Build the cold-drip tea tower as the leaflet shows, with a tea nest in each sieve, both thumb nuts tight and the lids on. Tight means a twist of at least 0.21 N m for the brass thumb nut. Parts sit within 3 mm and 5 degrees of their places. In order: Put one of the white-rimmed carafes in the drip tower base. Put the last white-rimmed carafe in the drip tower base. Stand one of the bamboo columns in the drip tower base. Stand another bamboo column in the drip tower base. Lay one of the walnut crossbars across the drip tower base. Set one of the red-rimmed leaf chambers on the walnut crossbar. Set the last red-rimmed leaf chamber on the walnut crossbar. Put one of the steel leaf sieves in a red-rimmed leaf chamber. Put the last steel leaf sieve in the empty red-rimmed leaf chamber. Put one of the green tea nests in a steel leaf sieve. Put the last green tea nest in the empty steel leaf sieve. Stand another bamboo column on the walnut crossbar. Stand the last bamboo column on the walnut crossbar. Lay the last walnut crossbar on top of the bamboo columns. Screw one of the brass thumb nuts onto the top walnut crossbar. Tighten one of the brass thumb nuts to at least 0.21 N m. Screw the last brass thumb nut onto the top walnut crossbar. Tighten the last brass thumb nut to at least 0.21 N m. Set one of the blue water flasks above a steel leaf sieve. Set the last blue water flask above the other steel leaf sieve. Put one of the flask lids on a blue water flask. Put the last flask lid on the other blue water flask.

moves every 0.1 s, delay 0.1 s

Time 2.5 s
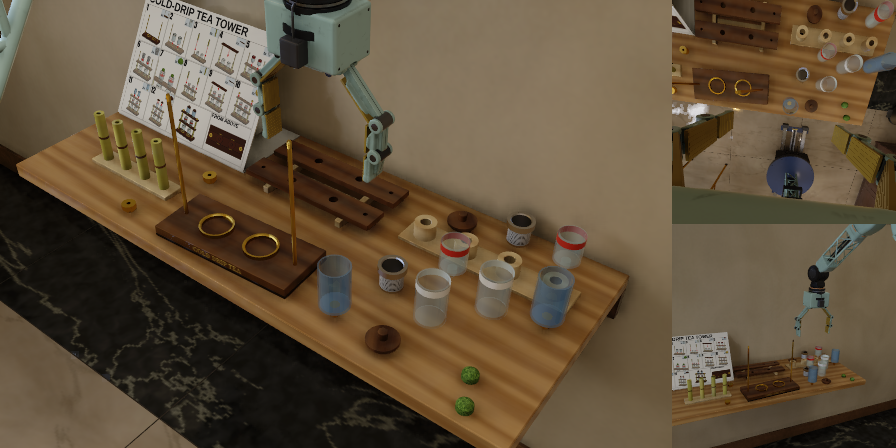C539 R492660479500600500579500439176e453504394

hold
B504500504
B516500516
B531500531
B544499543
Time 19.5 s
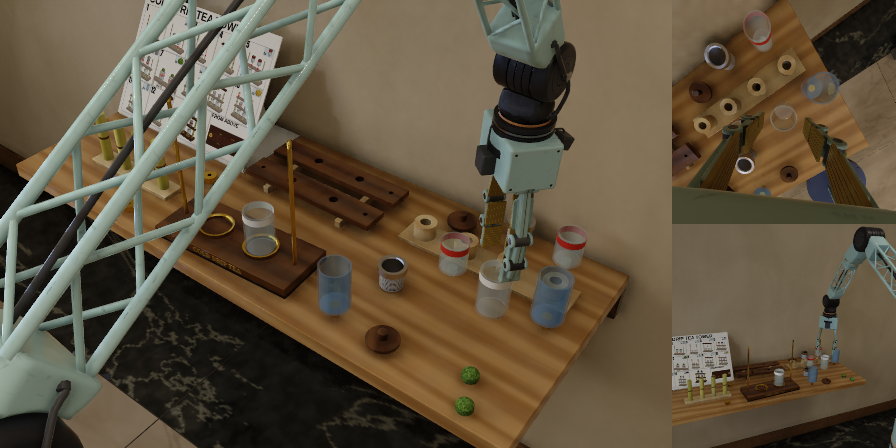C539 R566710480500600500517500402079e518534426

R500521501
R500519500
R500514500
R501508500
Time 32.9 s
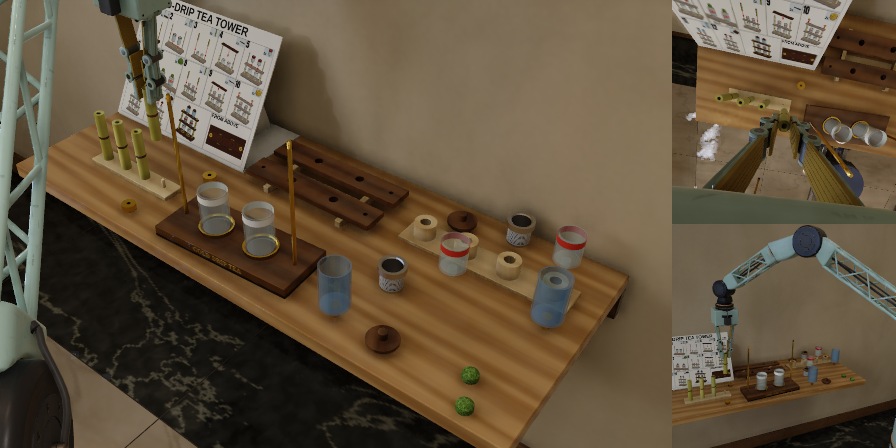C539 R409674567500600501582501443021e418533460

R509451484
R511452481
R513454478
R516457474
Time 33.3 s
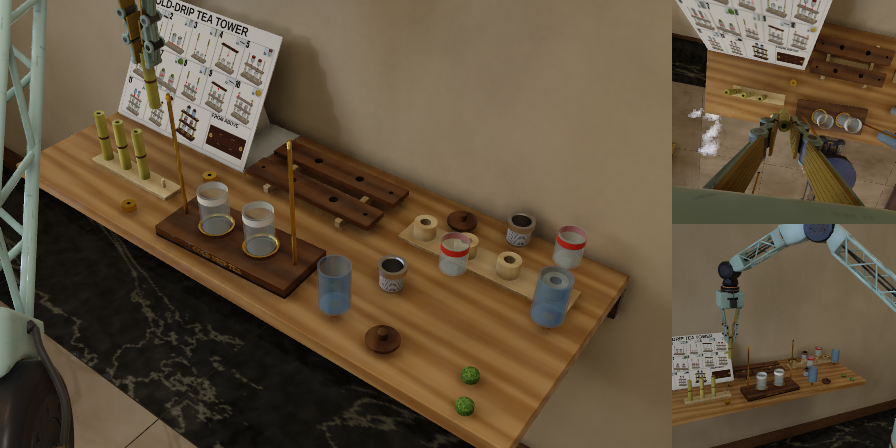C539 R413656561500600501582501443021e420522452

R517459473
R518464472
R516471473
R513485478
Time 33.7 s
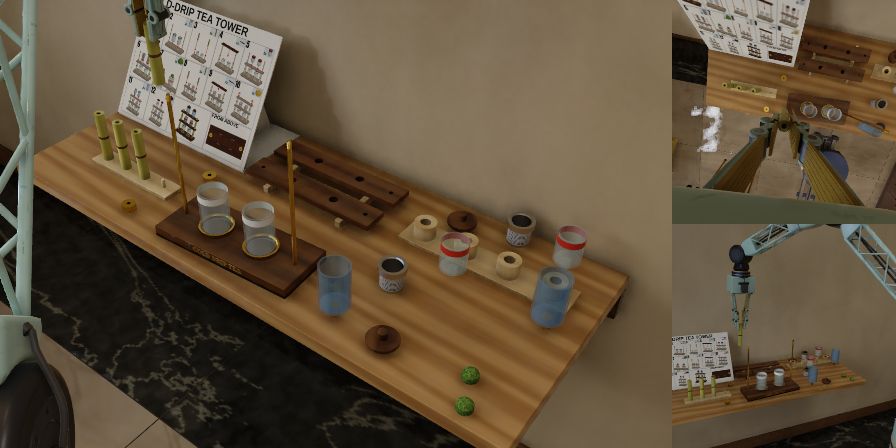C539 R421637548499600502582501443021e425505436

R510499484
R506511492
R502513497
R500508500
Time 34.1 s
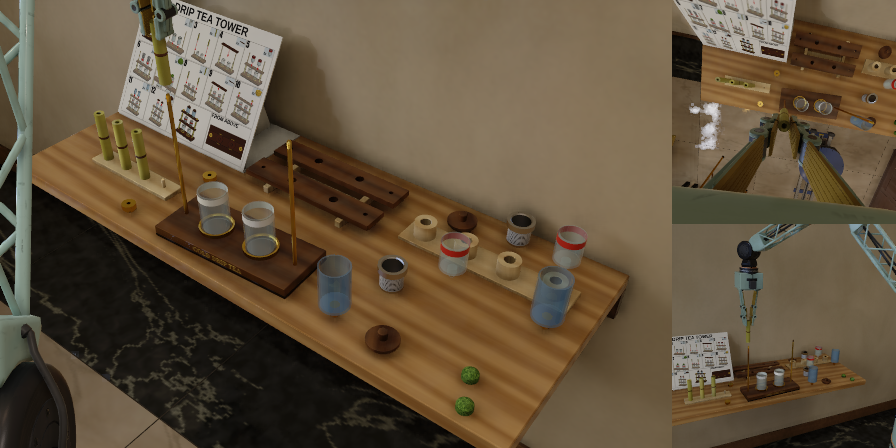C539 R424636542499600500582501443021e426503434

hold
R500500500
hold
hold
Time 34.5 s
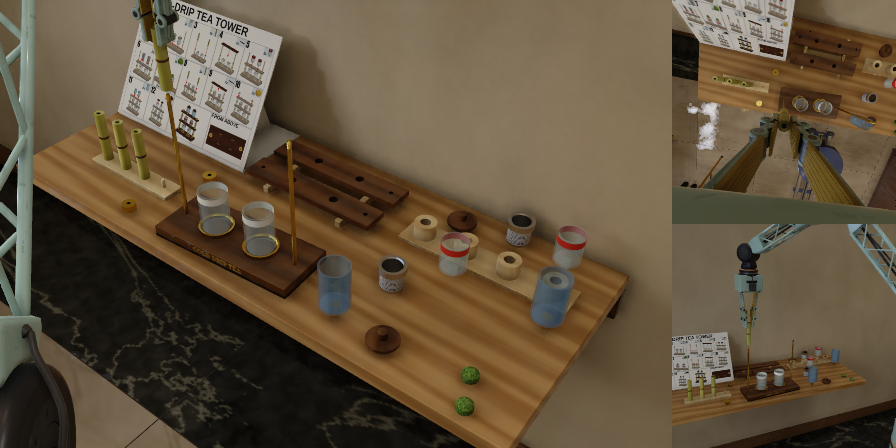C539 R424638542500600500582500443021e426504435

hold
R500504500
R500509500
R500513500
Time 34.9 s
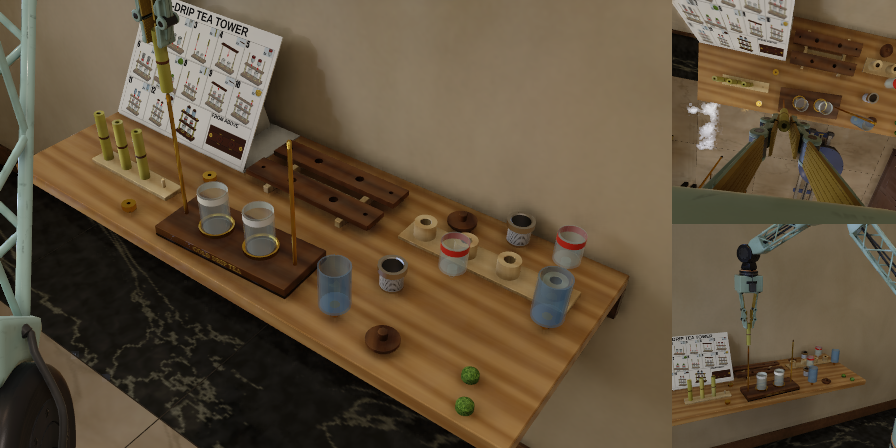C539 R424639542500600500582500443021e426504435

R500515500
R500518500
R500522500
R500531500
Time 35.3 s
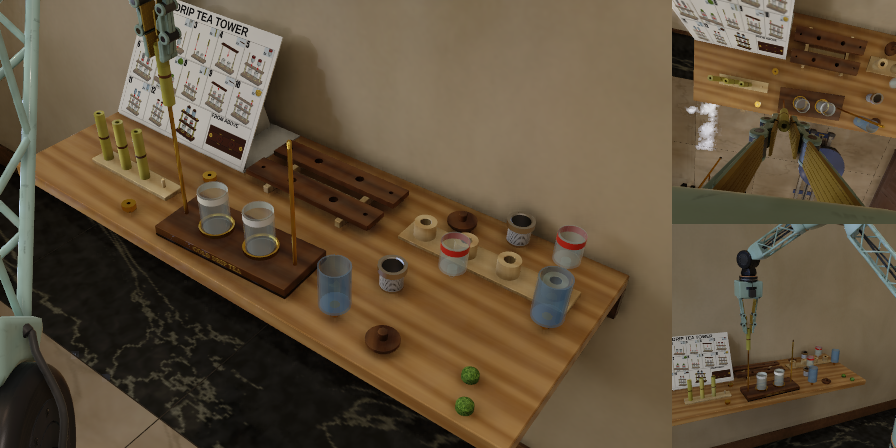C539 R424646542500600499582500443021e426507438

R500539500
R500546500
R500547500
R500547500
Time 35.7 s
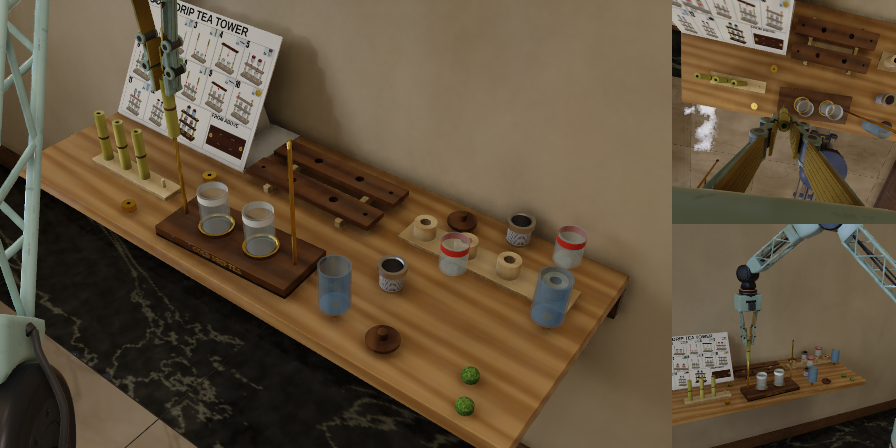C539 R424667542500600499582500443021e426515446

R500546500
R500547500
R500547500
R500547500
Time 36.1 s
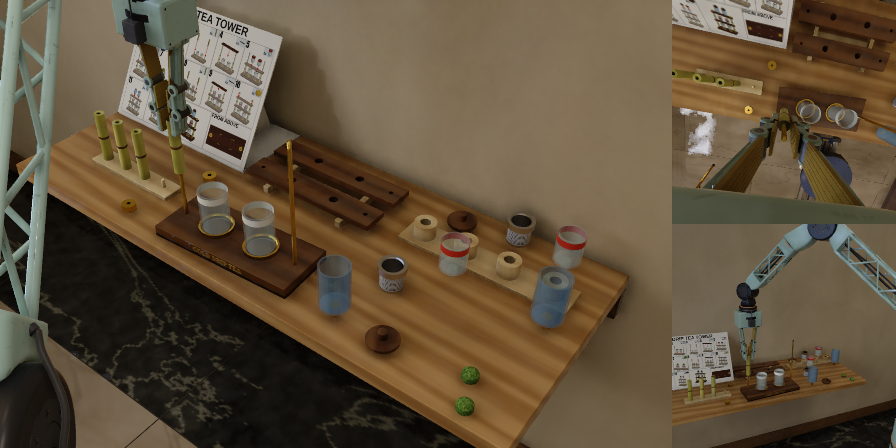C539 R424685542500600499582499443021e426522452

R500545499
R500540499
R500531500
R500520500
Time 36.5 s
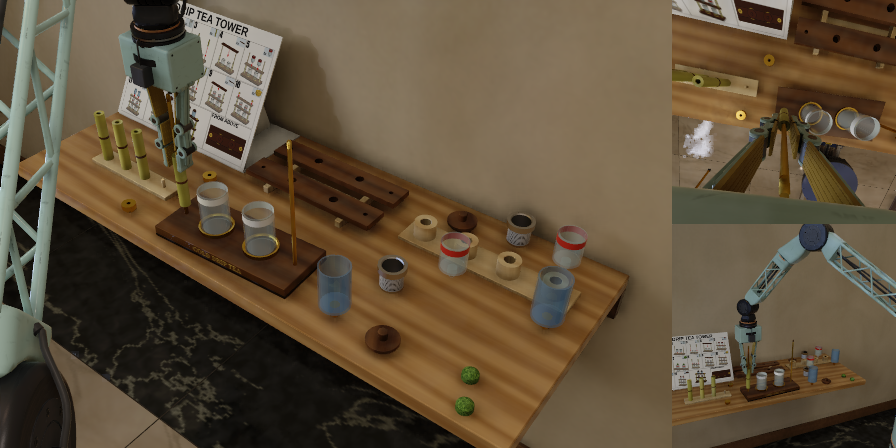C539 R424705542500600499582500443021e426535461

R500511500
R500504500
hold
hold
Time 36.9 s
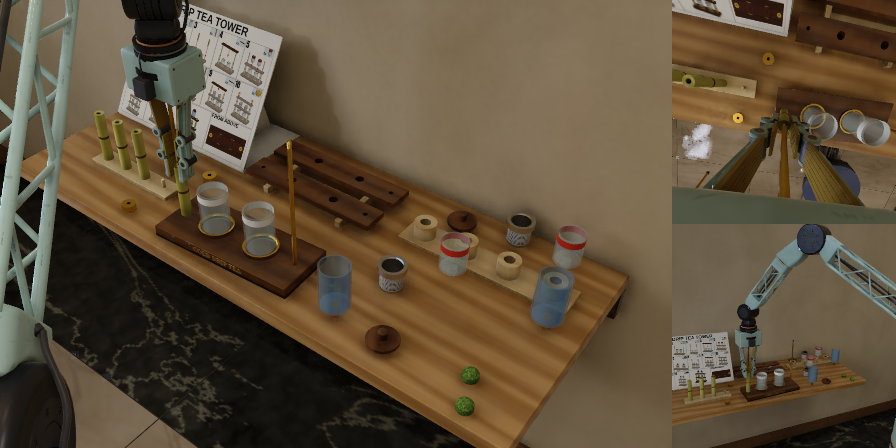C539 R424707542500600500582500443021e425536462

R500501500500500500516
hold
hold
hold
hold
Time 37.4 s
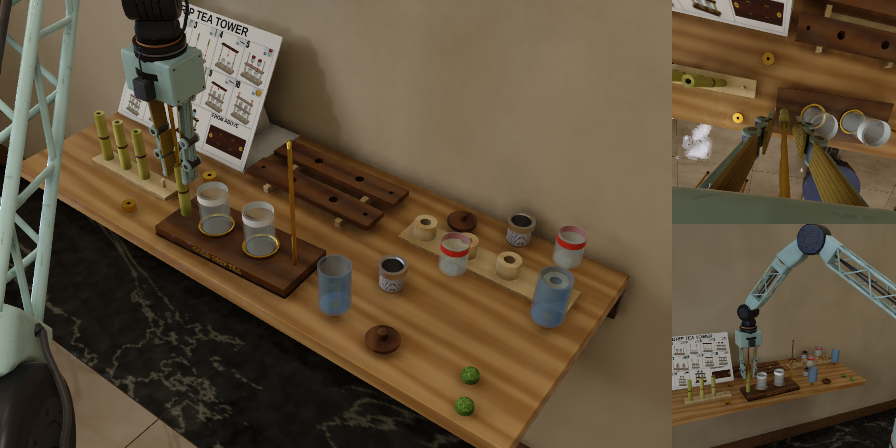C539 R424708542500600500582500443037e425536462

hold
R500493500
R500485500
R501475501
R503470504
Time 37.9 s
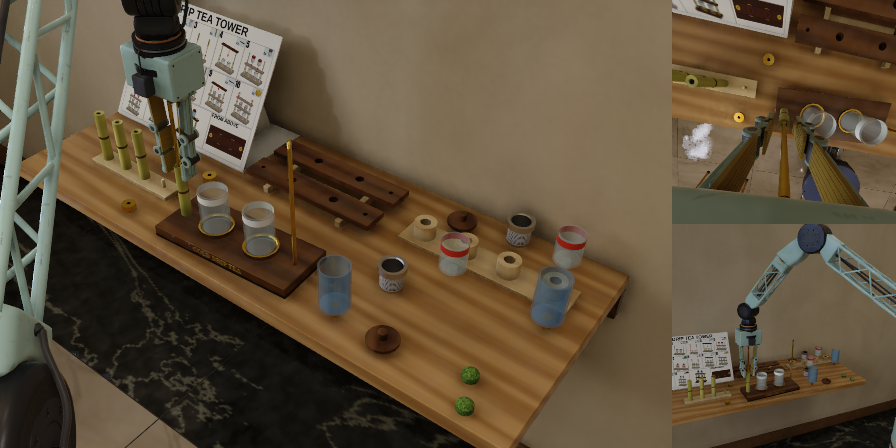C539 R424703542500600500582500443037e426533460

R510471515
R518478528
R525489539
R527495544
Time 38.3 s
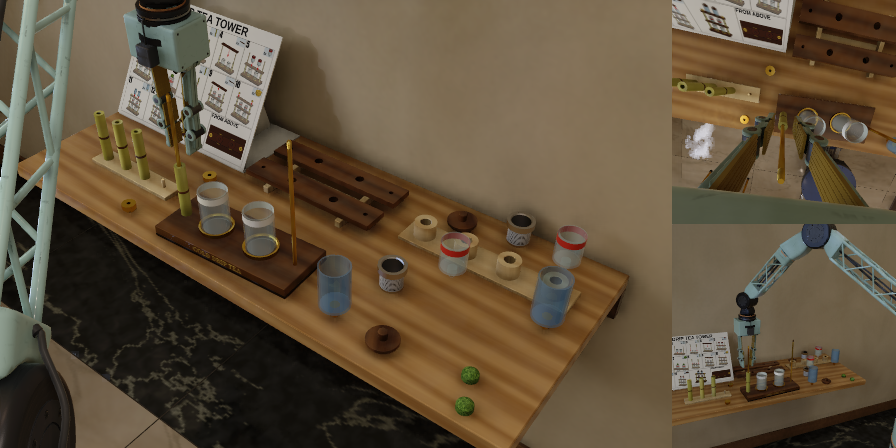C539 R428693548500600500582500443037e428531459

R519500546
R505501543
R483500536
R465500528
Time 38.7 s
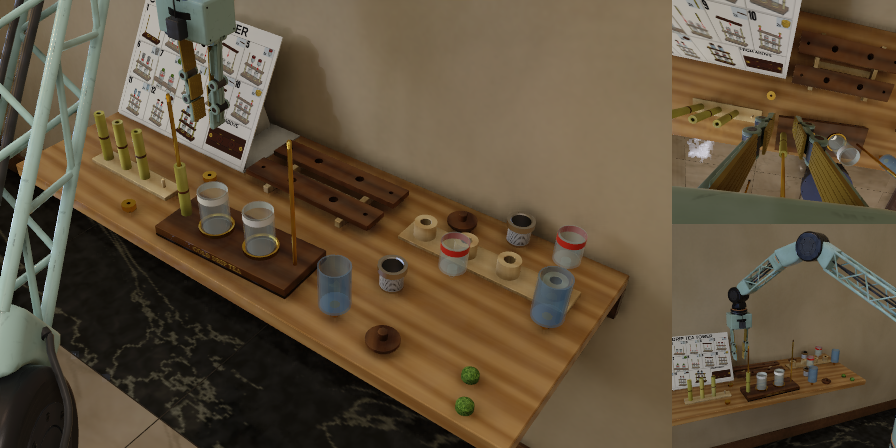C539 R436691567499600498582500443037e433545468

R451500519
R447501511
R445502508
R446504506
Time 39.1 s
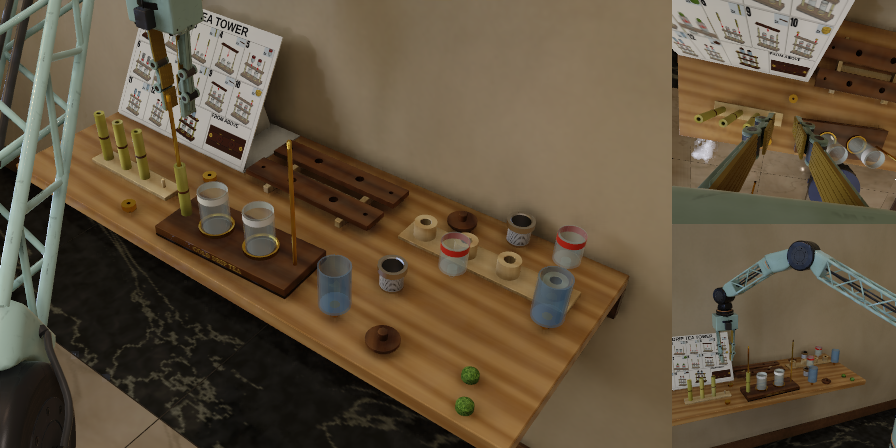C539 R417691576500600498582499443037e422553472

R453511505
R464515504
R480516503
R493515501
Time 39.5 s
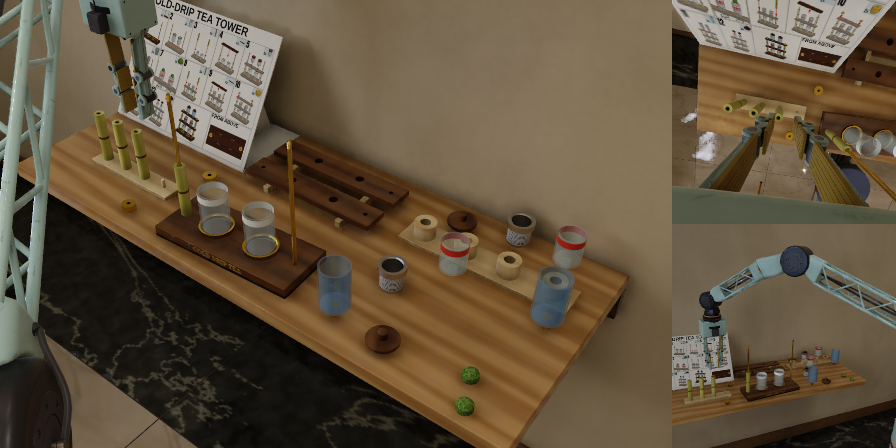C539 R397694578501600499582499443037e410558473

R500509500
R500502500501500501500
R500499500
hold
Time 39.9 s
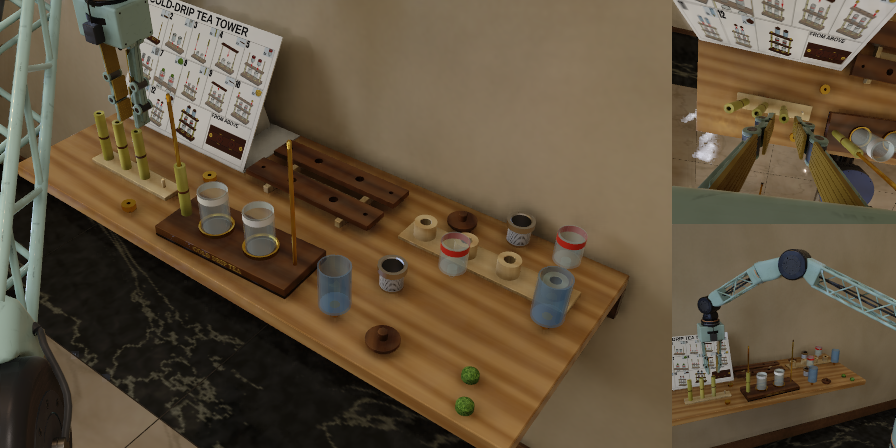C539 R396699578500600499582499443037e409561474

hold
hold
R500504500
R500509500
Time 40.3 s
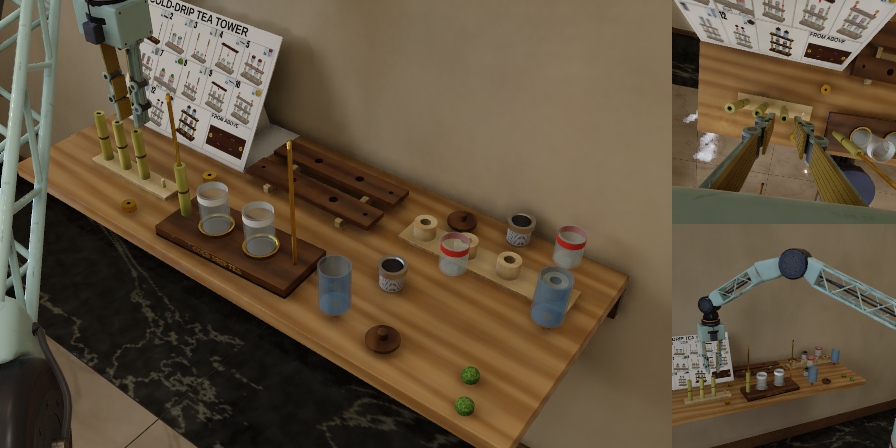C539 R395699578500600500582500443037e409560474

R500515500
R500519500
R500521500
R500520500
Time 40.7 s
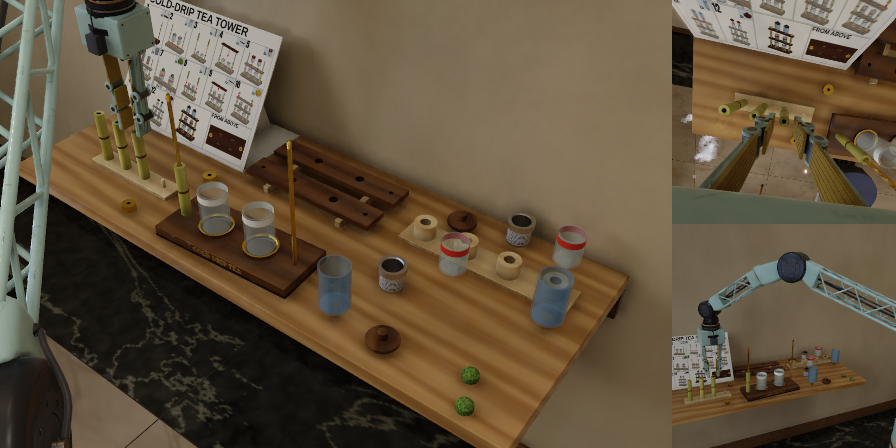C539 R396707578500600499582500443037e409565476

R500513500
R500508500
hold
hold
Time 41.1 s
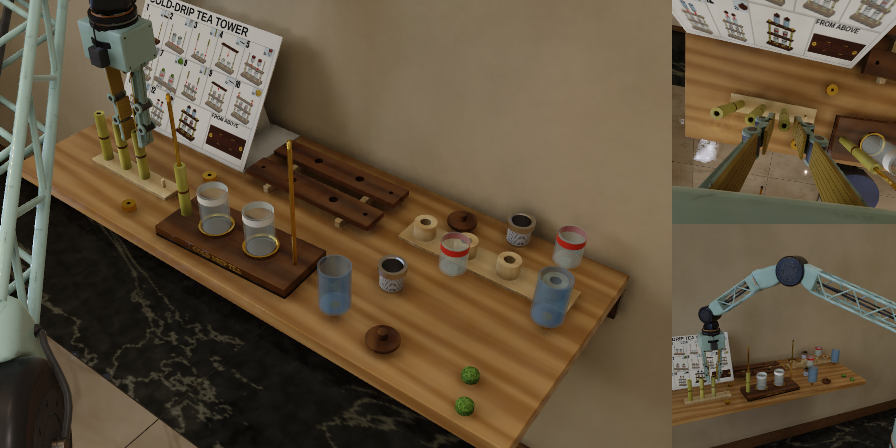C539 R396711578500600500582500443037e409567477

hold
R500500500500500500474
hold
hold
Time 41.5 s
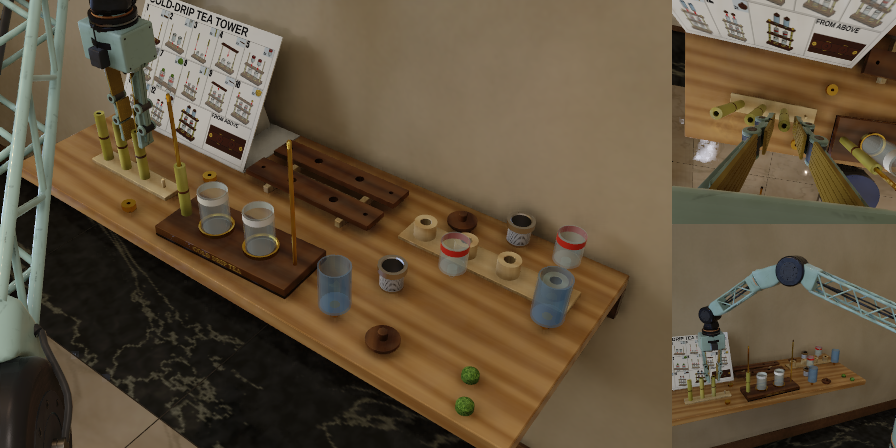C539 R396711578500600500582500443032e409567477

hold
hold
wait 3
R500494500
R500486500
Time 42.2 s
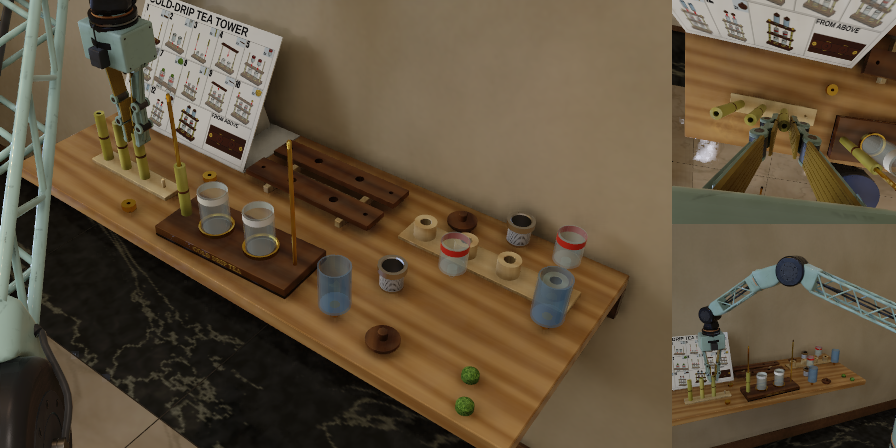C539 R396711578500600500582500443021e409567477

R500476500
R500469500
R501462499
R502457499
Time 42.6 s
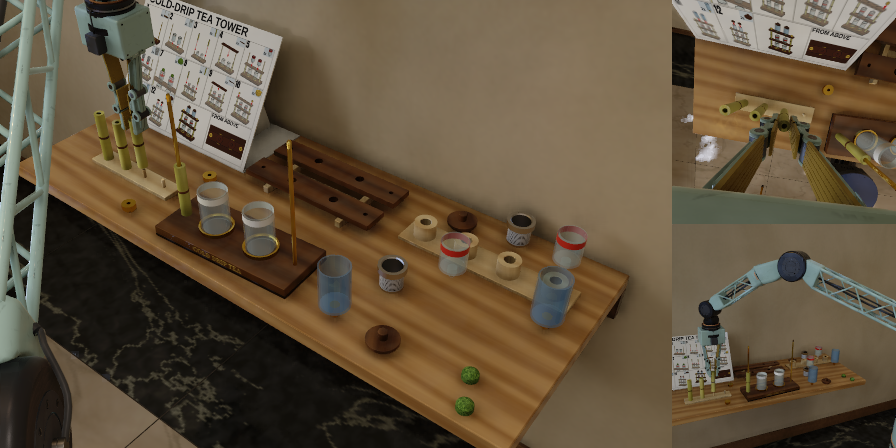C539 R396702578500600500582500443021e409561475

R504452497
R507449494
R511448490
R515449487
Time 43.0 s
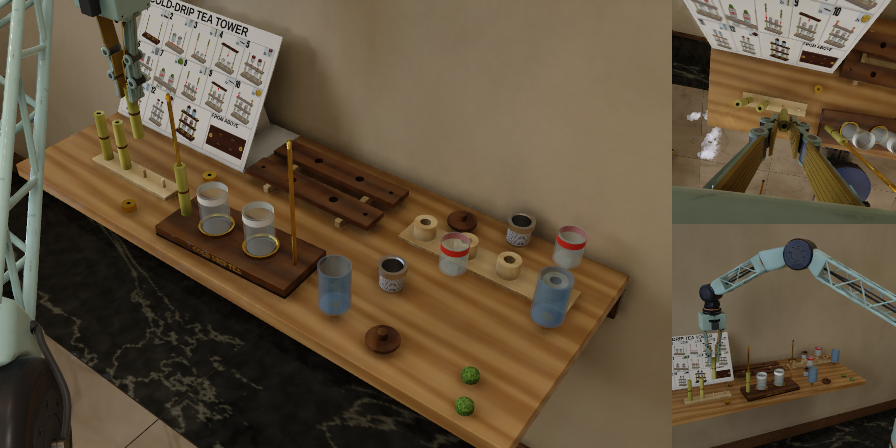C539 R398679576500600501582501443021e411545467

R518452484
R521454482
R525457479
R528460476
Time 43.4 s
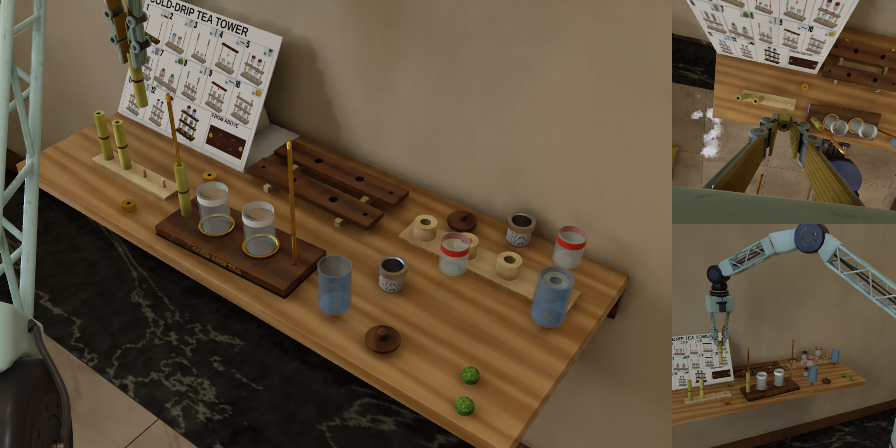C539 R405660570500600501582501443021e415533459

R531463473
R533466471
R534470470
R536473469
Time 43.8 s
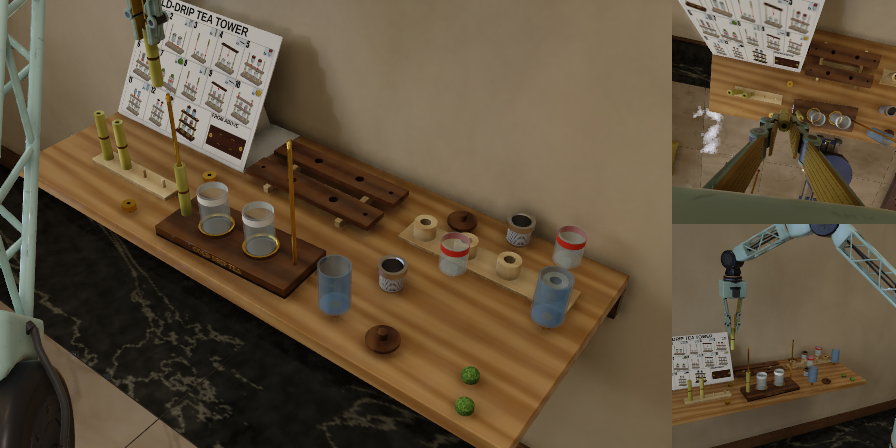C539 R419643557499600502582501443021e424513444

R537476468
R538479467
R539481466
R540483465
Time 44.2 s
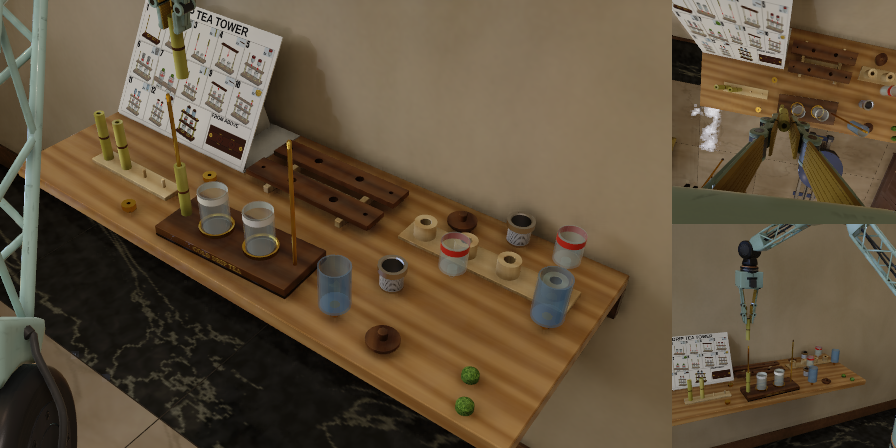C539 R435633543499600502582502443021e432501431

R540484465
R540486466
R541487465
R541490464
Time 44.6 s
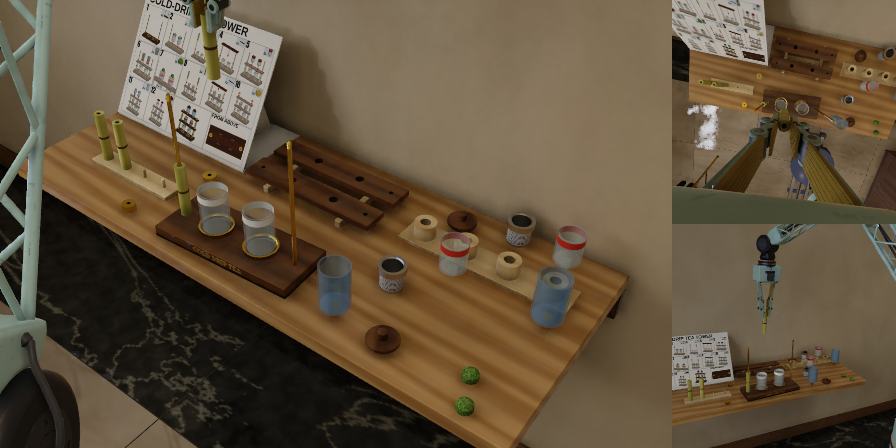C539 R451626528499600501582501443021e440492419

R541493464
R541497464
R541506465
R538515468
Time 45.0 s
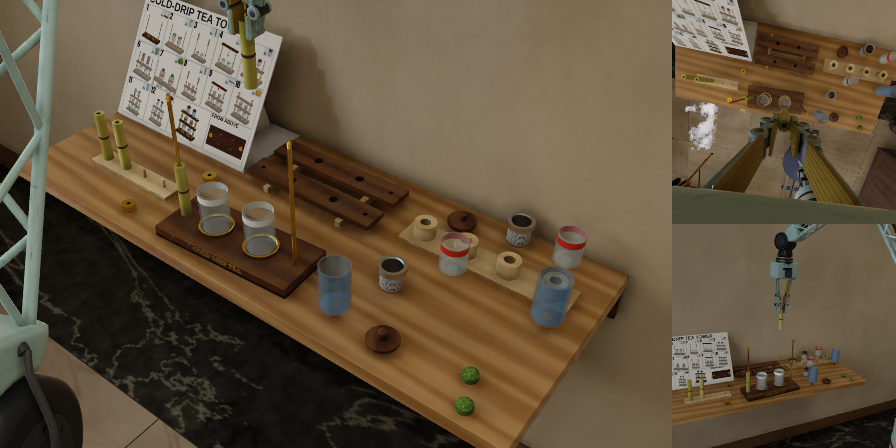C539 R466623515499600501582502443021e445486410

R529526476
R518532484
R508528493
R502520498
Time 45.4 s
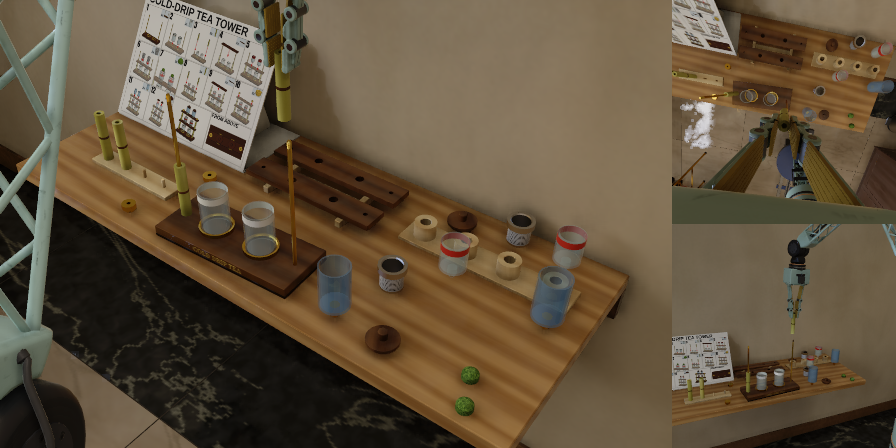C539 R479634504499600500582501443021e452487408

R500509500
hold
hold
hold
